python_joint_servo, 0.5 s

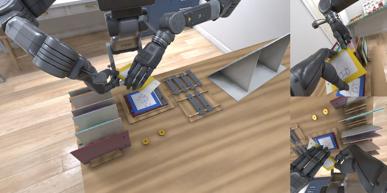R joints 77 38 -74 71 -71 98 -97, 465 -149 179, -62 71 -35, 23 -26 -94, 0, tips 16 40 125, 25 56 126, 8 53 125, -10 43 55, -22 42 51. L joints 73 29 -85 104 49 -38 41, 471 -73 151, 8 -34 -94, -64 70 -31, 96, tips 15 16 121, 21 -112 121, 4 -120 121, -13 -110 121, -28 -104 102. Torso joints 324. Base. Camera 870 -165 556, -59 18 -79, 30 96 0
right.servo_j([1.342, 0.659, -1.291, 1.238, -1.232, 1.707, -1.689])
right.gripper.move(0.000)
right.move_thumb(0.016, 0.040, 0.125)
right.move_index(0.025, 0.056, 0.126)
right.move_middle(0.008, 0.053, 0.125)
right.move_ring(-0.010, 0.043, 0.055)
right.move_little(-0.022, 0.042, 0.051)
left.servo_j([1.268, 0.501, -1.481, 1.815, 0.860, -0.661, 0.713])
left.gripper.move(0.096)
left.move_thumb(0.015, 0.016, 0.121)
left.move_index(0.021, -0.112, 0.121)
left.move_middle(0.004, -0.120, 0.121)
left.move_ring(-0.013, -0.110, 0.121)
left.move_little(-0.028, -0.104, 0.102)
torso.move(0.324)
base.move(0.000, 0.000, 0.000)

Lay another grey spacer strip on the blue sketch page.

right.servo_j([1.384, 0.674, -1.293, 1.190, -1.284, 1.736, -1.800])
right.gripper.move(0.008)
right.move_thumb(0.016, 0.035, 0.124)
right.move_index(0.025, 0.061, 0.126)
right.move_middle(0.008, 0.058, 0.125)
right.move_little(-0.022, 0.042, 0.050)
left.servo_j([1.270, 0.498, -1.485, 1.815, 0.847, -0.670, 0.735])
left.move_thumb(0.014, -0.001, 0.126)
left.move_index(0.021, -0.106, 0.124)
left.move_ring(-0.012, -0.105, 0.122)
base.move(0.000, 0.000, 0.001)
